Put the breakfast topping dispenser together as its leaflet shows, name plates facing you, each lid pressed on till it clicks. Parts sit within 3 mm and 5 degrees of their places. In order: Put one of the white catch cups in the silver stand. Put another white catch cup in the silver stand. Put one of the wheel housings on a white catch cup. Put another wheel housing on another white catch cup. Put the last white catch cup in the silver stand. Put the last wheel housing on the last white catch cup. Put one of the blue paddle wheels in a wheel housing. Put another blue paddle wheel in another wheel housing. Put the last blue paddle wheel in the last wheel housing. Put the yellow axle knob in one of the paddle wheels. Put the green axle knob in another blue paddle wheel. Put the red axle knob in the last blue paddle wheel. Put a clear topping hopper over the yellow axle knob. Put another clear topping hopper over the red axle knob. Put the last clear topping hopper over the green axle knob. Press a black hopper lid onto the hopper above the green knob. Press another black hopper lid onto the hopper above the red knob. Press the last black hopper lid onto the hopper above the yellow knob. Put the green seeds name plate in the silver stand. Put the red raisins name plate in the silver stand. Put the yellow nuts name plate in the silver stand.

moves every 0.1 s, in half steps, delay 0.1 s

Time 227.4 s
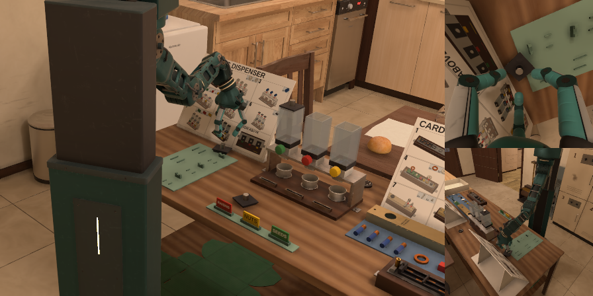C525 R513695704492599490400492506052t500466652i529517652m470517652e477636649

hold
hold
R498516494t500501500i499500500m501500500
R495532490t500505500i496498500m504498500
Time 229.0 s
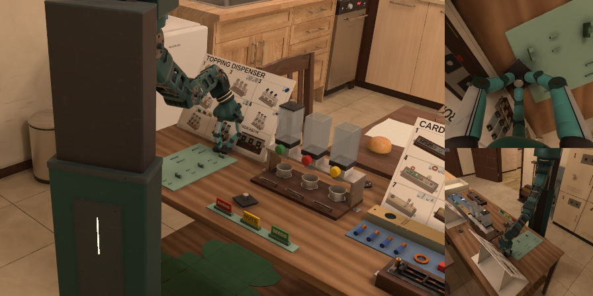C525 R512704703492599491401492507021t500484652i517510652m483510652e477638648

Rt500505500i496498500m504497500
Rt500505500i496498500m504497500
Rt500501499i499499499m502499499
Rt500507496i491495495m509495495
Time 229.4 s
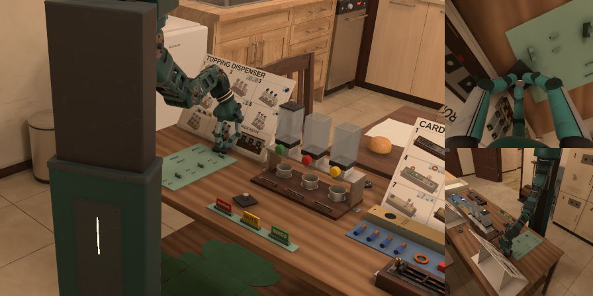C525 R512704703492599491401492507014t500487653i514508653m485509653e477638648

Rt500513493i484491490m517490490
Rt500516491i480488487m521488487
R500496500502500500500
R502478500510510499500i481489488
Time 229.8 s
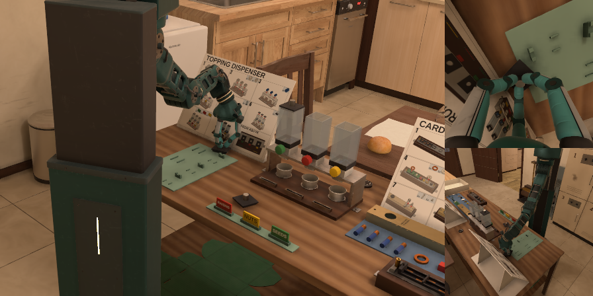C525 R512703703492599491401492507011t500489652i513508652m486508652e477638648

R504460498520524501500
R508450498532542502500
R514450497542556504500
R520450497548562506500
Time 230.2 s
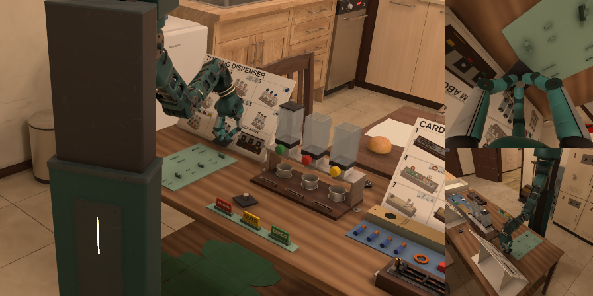C525 R514694703492598515406487532011t500489652i513508652m487508652e477646640

R524452497548564508500
R526454499546566508500
R528458499546566508500
R528458499547566510500
